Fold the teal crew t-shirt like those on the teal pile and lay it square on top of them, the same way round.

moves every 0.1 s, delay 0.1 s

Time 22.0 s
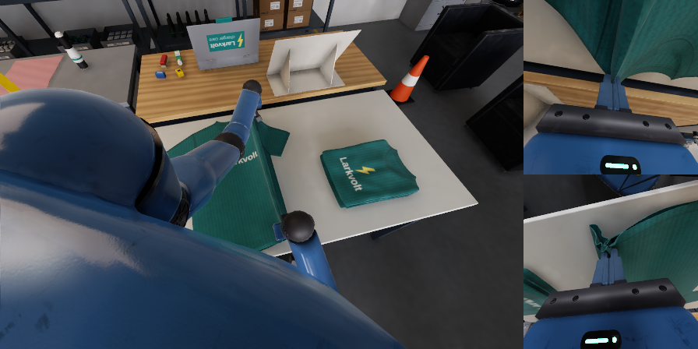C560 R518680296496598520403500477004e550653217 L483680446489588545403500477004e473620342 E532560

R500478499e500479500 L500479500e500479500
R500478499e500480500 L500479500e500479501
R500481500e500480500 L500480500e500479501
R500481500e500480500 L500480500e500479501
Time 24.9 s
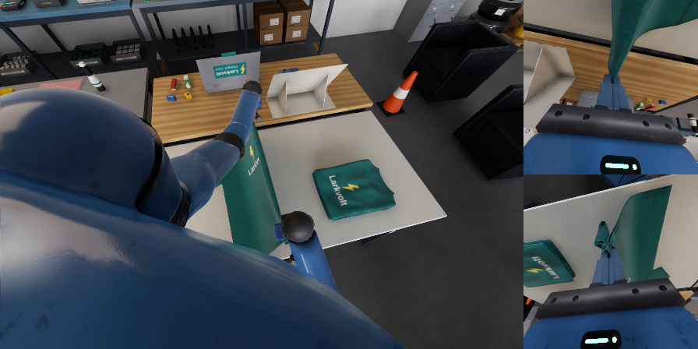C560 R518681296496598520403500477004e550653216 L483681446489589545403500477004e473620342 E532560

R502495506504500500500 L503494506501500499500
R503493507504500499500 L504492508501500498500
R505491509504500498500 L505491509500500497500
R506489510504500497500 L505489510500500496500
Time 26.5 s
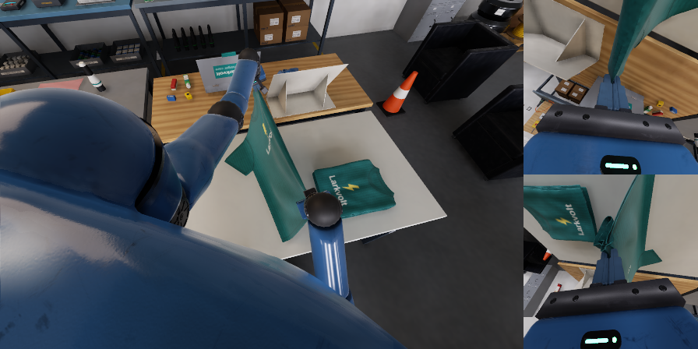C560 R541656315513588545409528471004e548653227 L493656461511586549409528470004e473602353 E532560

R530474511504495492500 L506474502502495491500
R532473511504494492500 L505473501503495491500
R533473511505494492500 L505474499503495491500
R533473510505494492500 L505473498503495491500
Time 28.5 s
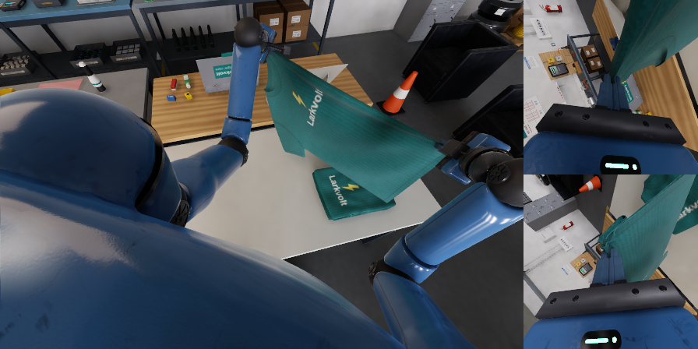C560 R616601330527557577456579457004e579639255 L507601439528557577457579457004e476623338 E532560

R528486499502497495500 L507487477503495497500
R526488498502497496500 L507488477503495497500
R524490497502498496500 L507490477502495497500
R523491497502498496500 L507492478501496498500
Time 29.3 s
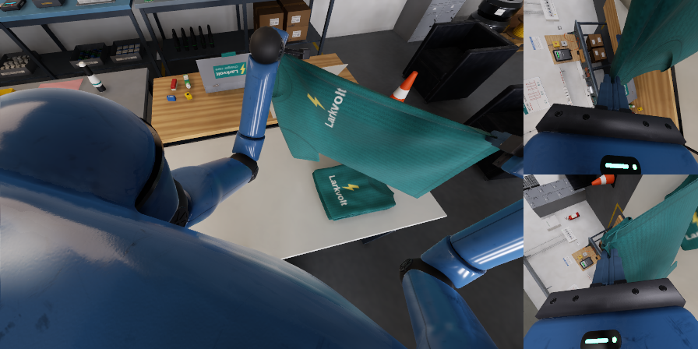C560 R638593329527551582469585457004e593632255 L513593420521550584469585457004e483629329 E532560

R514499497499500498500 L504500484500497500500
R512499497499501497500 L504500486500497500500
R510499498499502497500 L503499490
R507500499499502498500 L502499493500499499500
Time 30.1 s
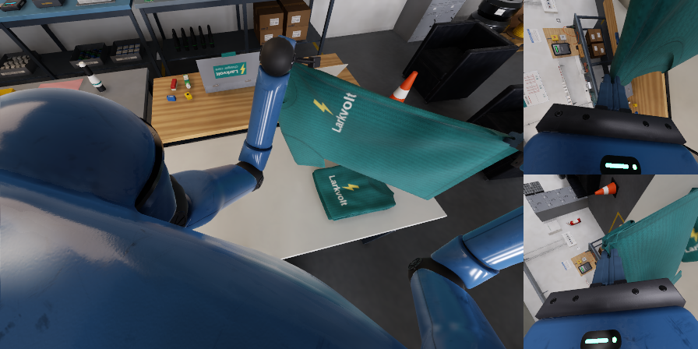C560 R647593328532553579472585455004e597630255 L517593410517550585472585455004e487632324 E532560

hold
L500499499
hold
hold
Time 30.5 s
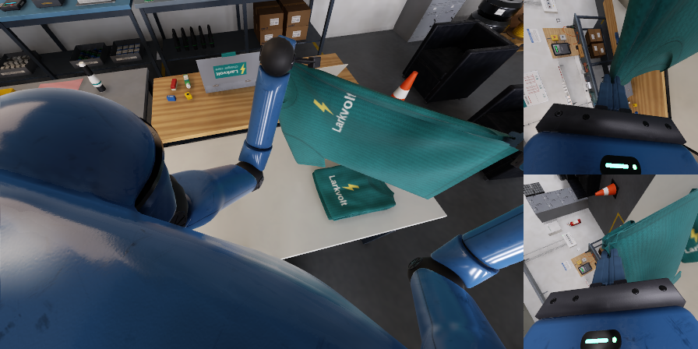C560 R647593328533553579472585455004e597630255 L517593410517550585472585455004e487632324 E532560

R499499499 L499498499
hold
R500499499
hold
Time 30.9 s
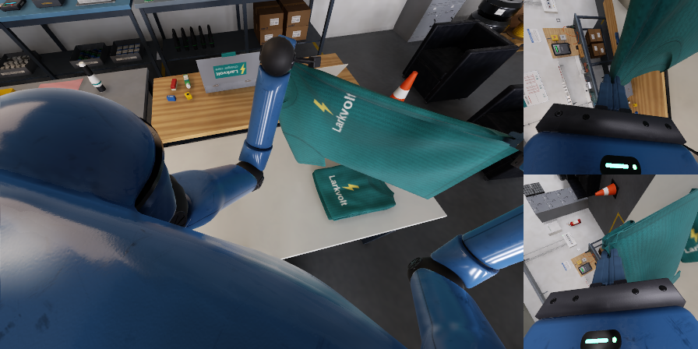C560 R647593328533553579472585455004e597630255 L517592410517550585472585455004e487632324 E532560

hold
hold
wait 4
B500500506
B500500516
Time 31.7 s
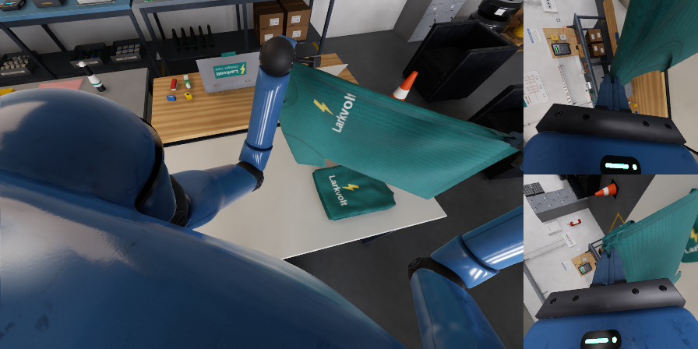C560 R647593328533553579472585455004e597630255 L517592410517550585472585455004e487632324 E532560

B500500528
B500500538
B500500548
B500500557
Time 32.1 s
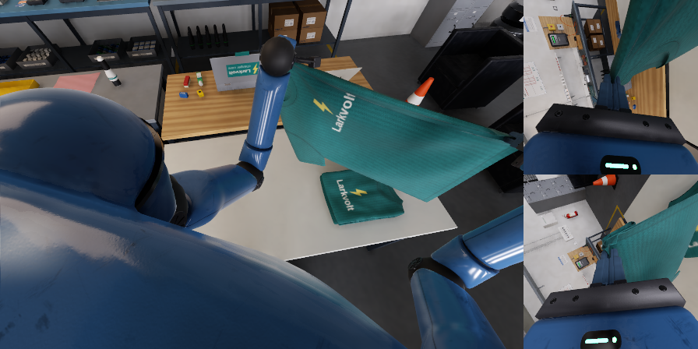C560 R647593328532552579472585455004e596630255 L516592410516550585472585456004e487632325 E532560

B500500564
B500500569
B500500573
B500500575
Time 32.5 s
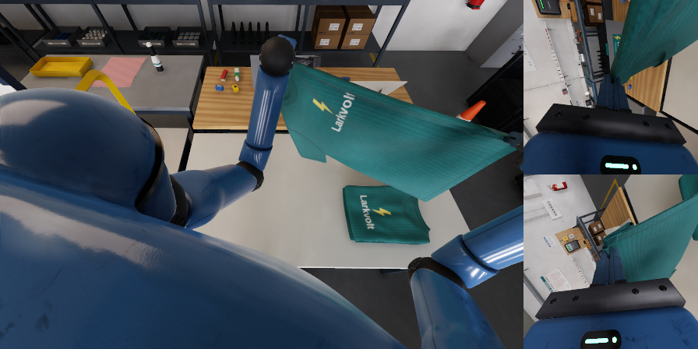C560 R647593328533553579472585455004e596630255 L516592410517550585472585455004e487632324 E532560

B500500576
B500500575
B500500572
B500500567
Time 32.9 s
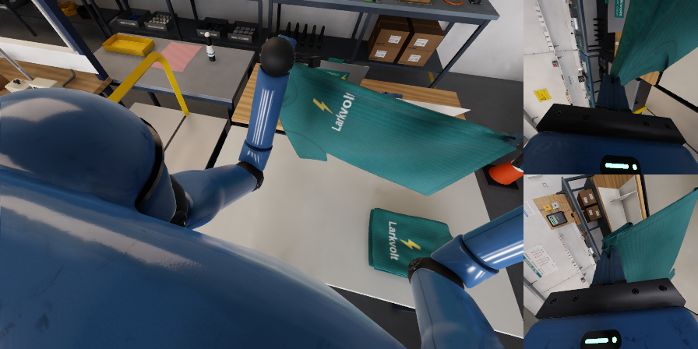C560 R647593328533553579472585455004e597630255 L517592410517550585472585456004e487632324 E532560

L500499499500499500500 B500500561
B500500554
B500500545
B500500535
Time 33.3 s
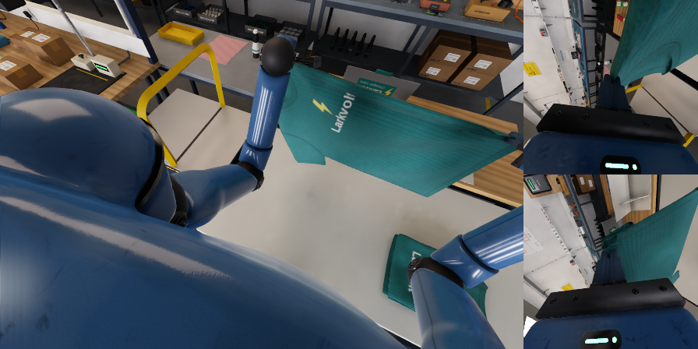C560 R647593328533553579472585455004e597630255 L517593410516550585472585455004e488632324 E532560

B500500524
B500500512
hold
hold
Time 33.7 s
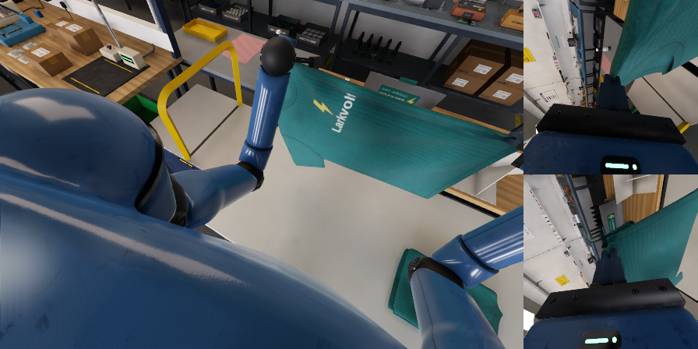C560 R648593328533553579472585455004e597630255 L517593410516550585472585455004e488632324 E532560

B500500500
hold
hold
hold
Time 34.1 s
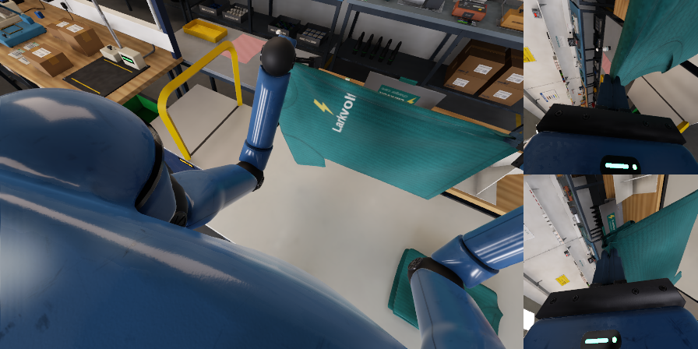C560 R647593328533552579472585455004e596630255 L517592410516550585472585455004e487632324 E532560

E489500
E464500
E432500
E407500
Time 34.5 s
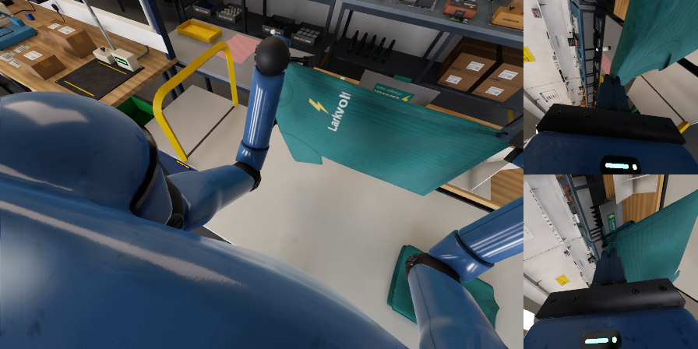C560 R643593335529552580474585454004e596630260 L508592411512550586474585454004e483632323 E529560

E398500
E411500
E442500
hold
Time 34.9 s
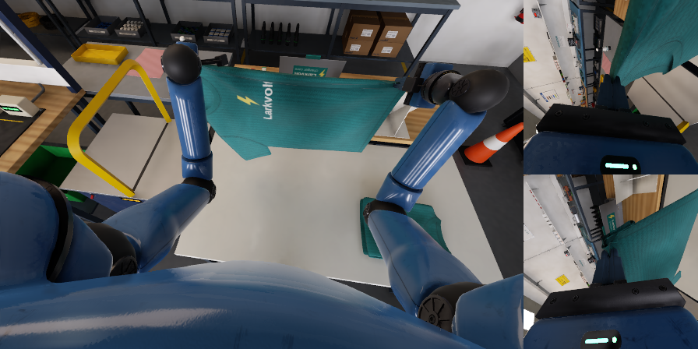C560 R590593384495552585494585447004e577630296 L437592400477550583494585448004e448632310 E506560

hold
hold
hold
hold
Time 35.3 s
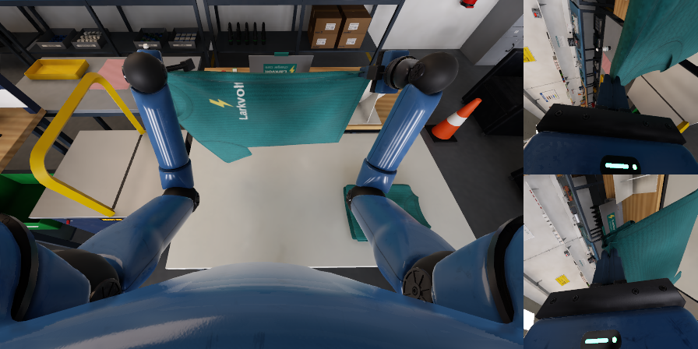C560 R575593393486552584500585447004e570630304 L420592393469550581500585447004e441632305 E500560

hold
hold
hold
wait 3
R498499510501500499500 L499500508
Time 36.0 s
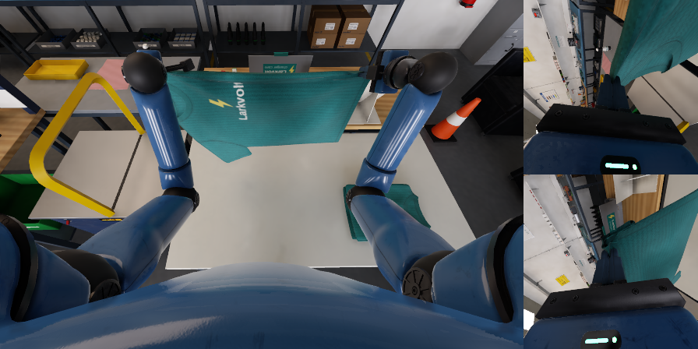C560 R575593393486552584500585447004e570630304 L420592393469550581500585447004e441632305 E500560

R497499521 L498500516501499500500
R497501525502500499500 L497501521502499500500
R497501525502501499500 L498501523502500500500
R498502523502501499500 L498502523502500500500
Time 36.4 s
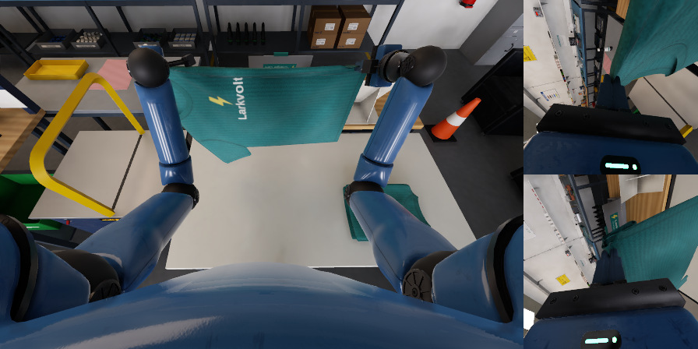C560 R574593402487551585501586449004e569628306 L420593401468549581500586448004e441630307 E500560

R498501522502501499500 L497502523502500500500
R498502522502501499500 L497501522502499500500
R498502522502501499500 L498502522502499500500
R498503523502502499500 L498503523502500500500
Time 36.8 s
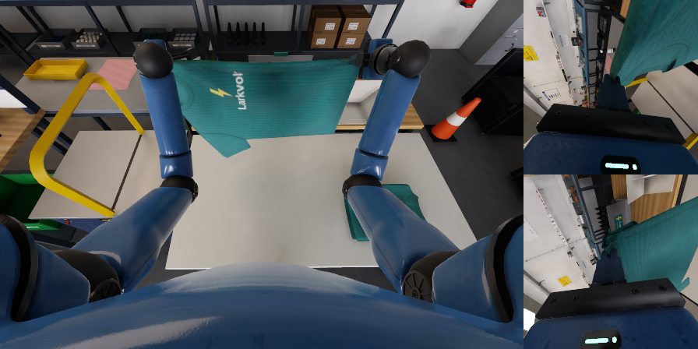C560 R573594412488549586501587451004e567625309 L418594411467547582500587451004e441627310 E500560

R498504523 L498504523502500500500
R498505523501501499500 L498504523
R499504523502501499500 L498504524
R499504523501502499500 L498505523501499500500
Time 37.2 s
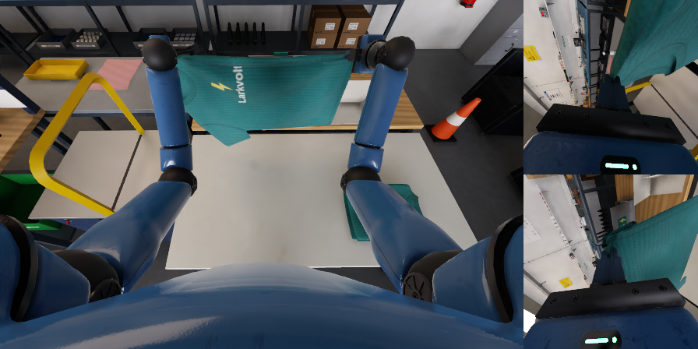C560 R572596423491548587500588452004e566622313 L418596422467545583500588452004e440623313 E500560

R499504524501502499500 L498504523
R498504525501502499500 L498505525
R498506526 L497506527
R498507529500502498500 L497507529
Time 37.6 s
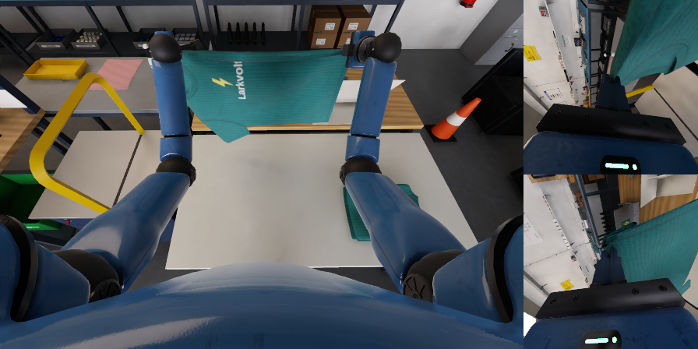C560 R571599434493547588500588453004e564617317 L417599434467545583500588453004e440618318 E500560

R499508531500502498500 L498508530501499500500
R499510530500502499500 L498510529
R499511527501502499500 L498511527
R499512520501502498500 L499512521
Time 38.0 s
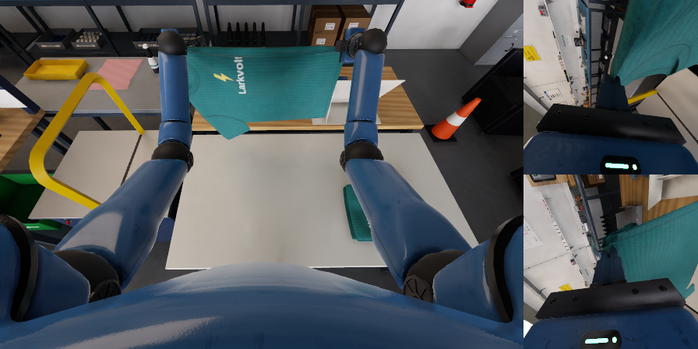C560 R570603448496547588500588453004e563609323 L416603447466544583501588453004e440609323 E500560

R500513513500502498500 L499513514500499500500
R500514504500502499500 L499514503
R501515494500502499500 L499515494500500500500
R501518484499502499500 L499519485499500500500
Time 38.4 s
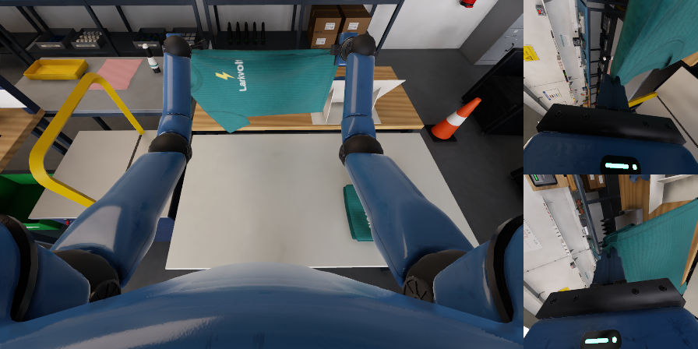C560 R570610453500547588500588453004e561605325 L416610451465545583501588453004e440604326 E500560

R500521478498502499500 L500520478498500500500
R500522476 L500521475498500500500
R501521476498501499500 L500521476498500500500
R501520477498502499500 L500520477498499500500
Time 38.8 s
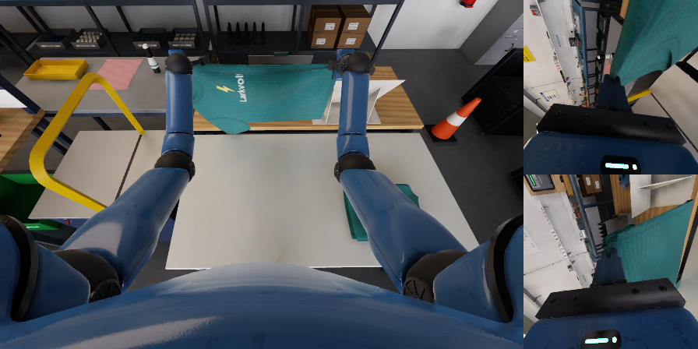C560 R570619444502549587500587450004e560616319 L416619443466547581500587450004e440615320 E500560

R501519478498502499500 L499519478
R500519478 L499519478499500500500
R500519478499501499500 L499519478498500500500
R500518477498501498500 L500518477498499500500
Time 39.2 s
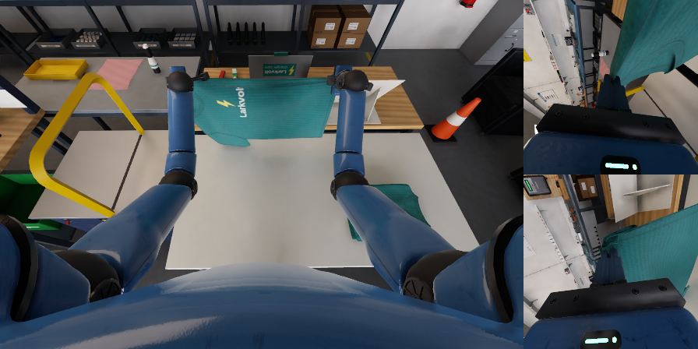C560 R570628434505552585500586448004e559626311 L416628433465548580500586448004e440625311 E500560

R500517477 L500518477
R500518477499501499500 L499518477499499500500
R500518476498501499500 L499518476498499500500
R500518476498501499500 L499517476
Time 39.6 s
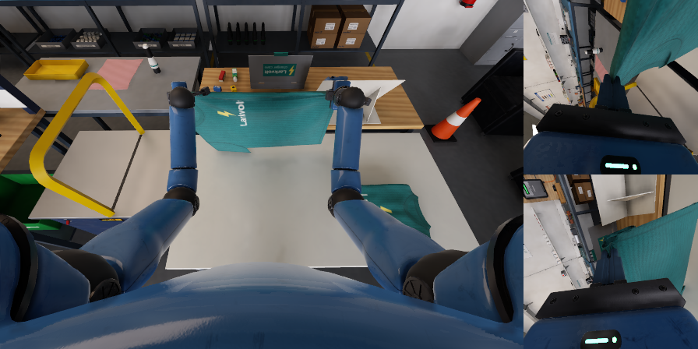C560 R570636424507554584500584446004e558634302 L415636423465550579500584446004e441633303 E500560

R500518477499501499500 L499518476499500500500
R500518477499501499500 L500518476498500500500
R500518476498501499500 L500518477498499500500
R500518476498501499500 L499518477498499500500
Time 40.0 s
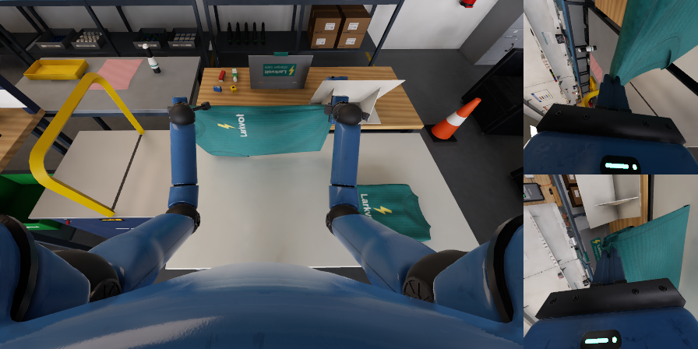C560 R570645413509555583500583444004e557641292 L415645412464552578500583444004e441640293 E500560

R500518477498501499500 L499518477
R500519477498501499500 L500518477498499500500
R500519477498501499500 L500519477498499501500
R500519477498501499500 L499519477498500501500
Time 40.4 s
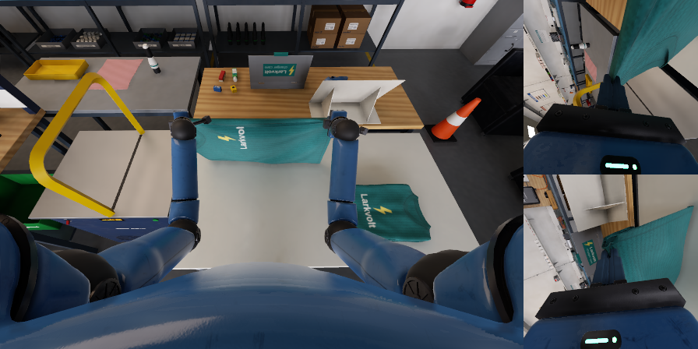C560 R570653403511558581500581442004e556646282 L415653402463554576501581442004e442645283 E500560

R500519478498501499500 L499519477498500500500
R500519478498501499500 L499519477498499500500
R500519477498501499500 L499519478498499500500
R500519477498501499500 L500519478498499500500
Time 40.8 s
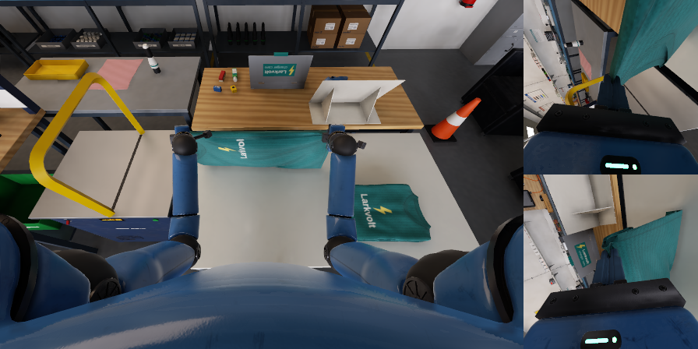C560 R570662393512560579500580439004e555649272 L415662392463556574500580440004e442649273 E500560

R500519478498501499500 L499519477498499500500
R500518478498501499500 L499519477497500500500
R500519477497501499500 L499519478497500500500
R500519477497501499500 L499519478498499500500
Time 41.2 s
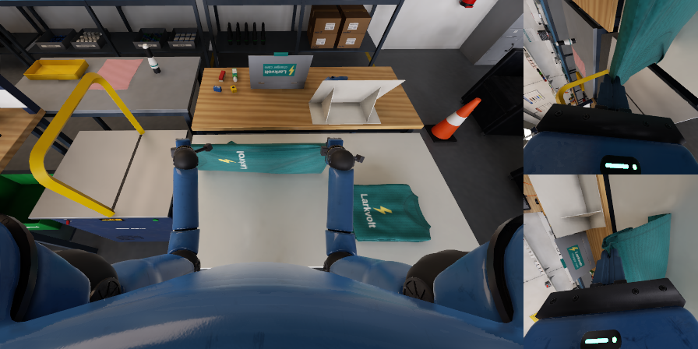C560 R570671383514562577500578437004e554652262 L415670382463559572500577437004e443652263 E500560

R500519478498501499500 L499519477498499500500
R500519478498501498500 L499519478498500500500
R500519478498501498500 L500519478498500500500
R501519478498501499500 L500519478498500500500
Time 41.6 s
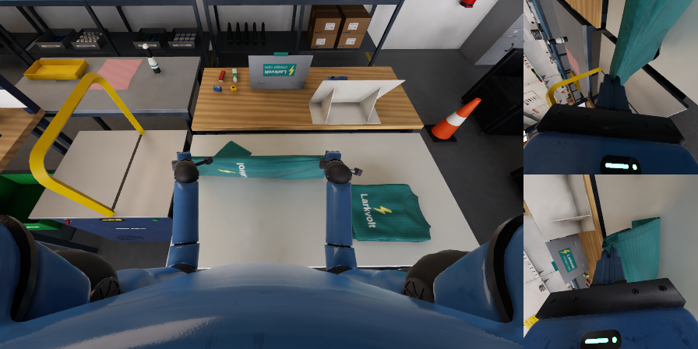C560 R569679373516565575501575434004e553653252 L415679372463561570501576434004e444653253 E500560

R501518478498501499500 L500518478498499500500
R501518478498501499500 L500518478498499500500
R500517480498501499500 L500517480498500500500
R501511488 L499511488
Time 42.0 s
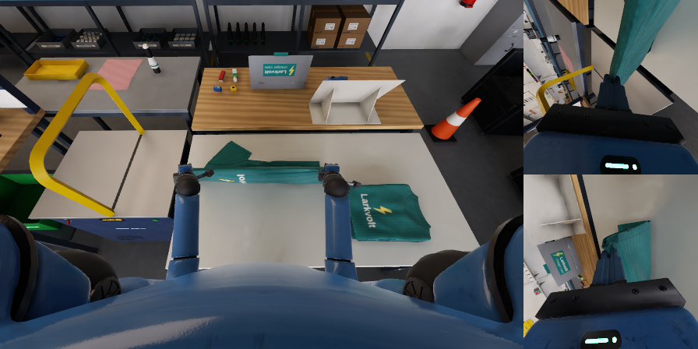C560 R570688363518567572500574432004e552653242 L415687362462563568501574432004e444653244 E500560

R501503496 L500503496
R500500500
hold
hold
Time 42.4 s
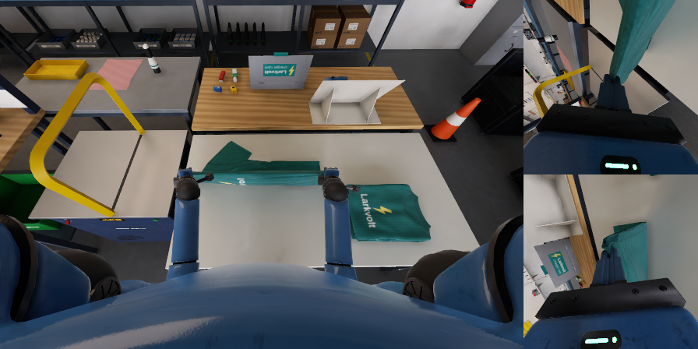C560 R570689361518567572500573432004e552653240 L415689360462563568501573432004e445653241 E500560

hold
hold
hold
hold
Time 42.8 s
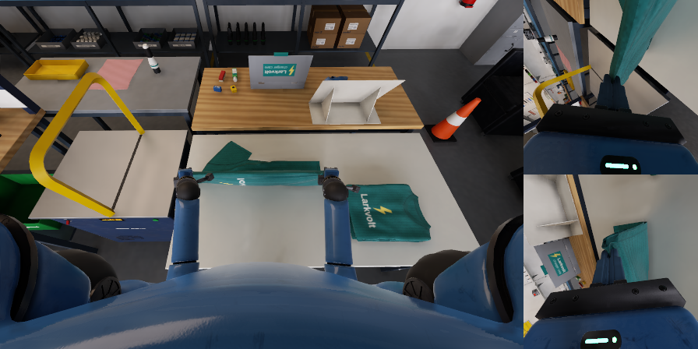C560 R570689362518567572500573432004e552653240 L415689360462563568501573432004e445653241 E500560

hold
hold
hold
hold
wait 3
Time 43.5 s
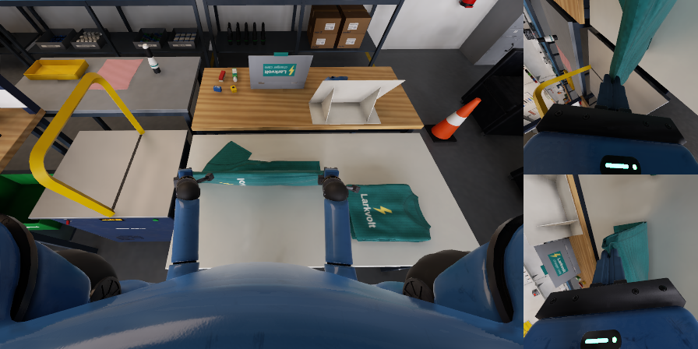C560 R570689362518567572500573432004e552653240 L415689360462563568501573432004e445653241 E500560

R501508491498501499500 L499508491498500500500
R501516482497502498500 L499516482497500501500
R501518478 L500518478
R501518477498501499500 L500517478498500500500
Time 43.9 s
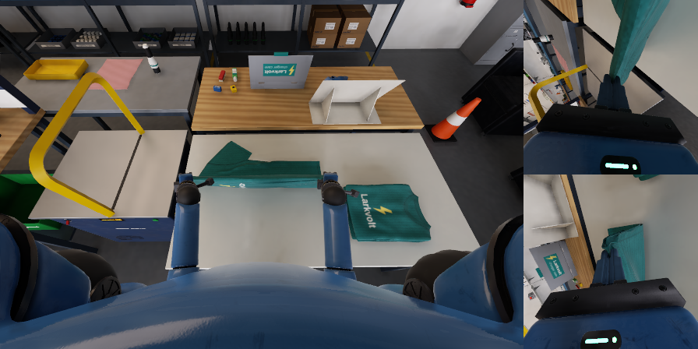C560 R570694356521568570500571430004e551653236 L415694355462565566500571430004e445653238 E500560

R501518478498502498500 L500517478
R500517479498502498500 L500518479498500500500
R500518479498501498500 L499518479
R501518480 L499517480498499500500
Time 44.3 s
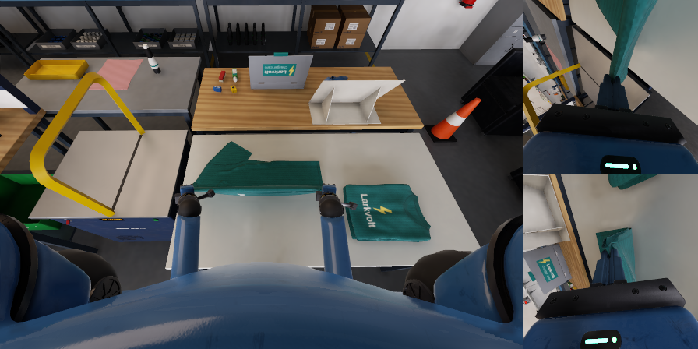C560 R570702347523570568500570428004e551652229 L415702346462566565500570428004e446652230 E500560

R501517480498501499500 L500517480
R500516480 L500517480498500500500
R500517480498501499500 L499517480
R501517480498501499500 L500517480498500500500
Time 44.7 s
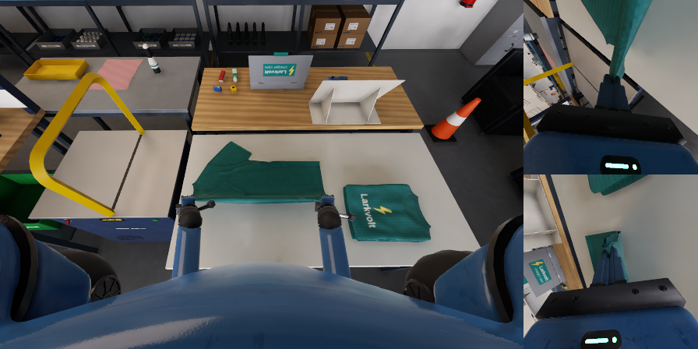C560 R570710338525571566500568427004e551650222 L415710337462568563500568427004e447651224 E500560

R501517480 L500517481
R501517481498500499500 L500517481
R501517481 L499517481498500500500
R500517482499500500500 L499517481
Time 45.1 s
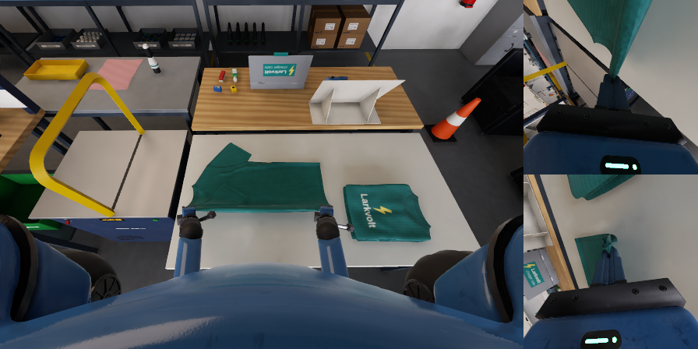C560 R570717330526572564501566425004e550649217 L415717329462569562500567426004e448649219 E500560

R500518482498500500500 L500517483498499500500
R501518483 L500518483
R501517483 L500517482499500500500
R500515482499500500500 L500516482499500500500
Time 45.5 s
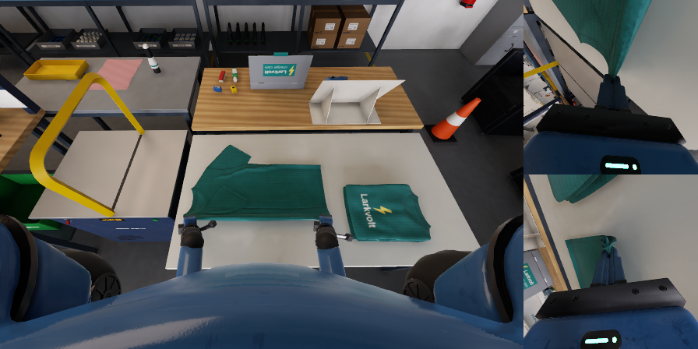C560 R570725322526573563501565424004e550647213 L415725321462571560500565424004e450648216 E500560

R500513482 L500514483
R500512482499500500500 L500512481499500500500
R501510481 L499510480
R501508480 L499508481
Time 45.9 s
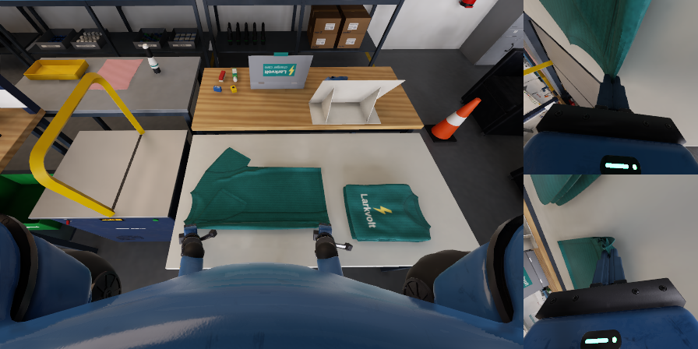C560 R570731314525574562501564423004e549646210 L415731312462571559500564423004e452647212 E500560

R500504488 L500504488
hold
hold
R501500501
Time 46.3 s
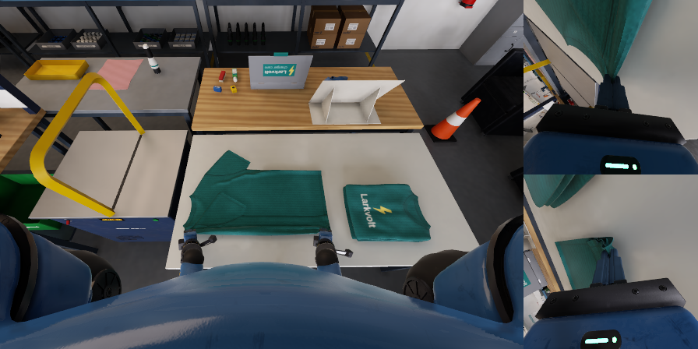C560 R570733310526574562501564423004e548645207 L415733309462571559500564423004e454645210 E500560

hold
hold
hold
hold
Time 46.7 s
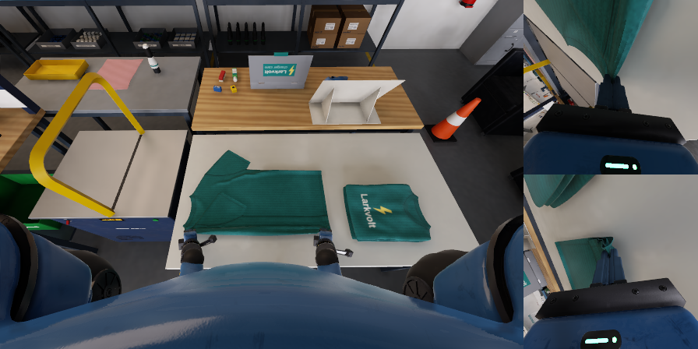C560 R570733309526574562501564423004e548645207 L415733308462571559500564423004e454645210 E500560

L499500500
R500500500
L499501501
hold
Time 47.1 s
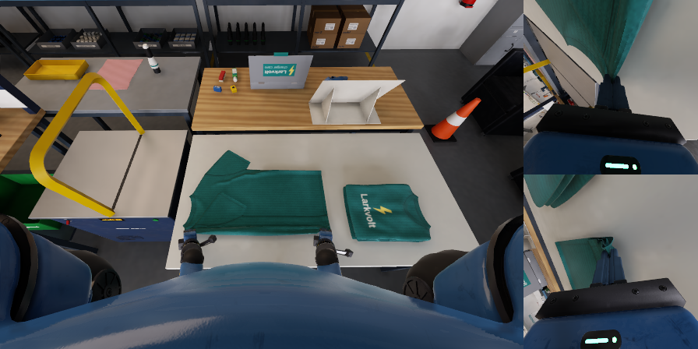C560 R570733310526574562501564423004e548645207 L415733309462571559500564423004e454645210 E500560

hold
hold
R501500500500500500526 L499499499500500500526
hold
L500500500
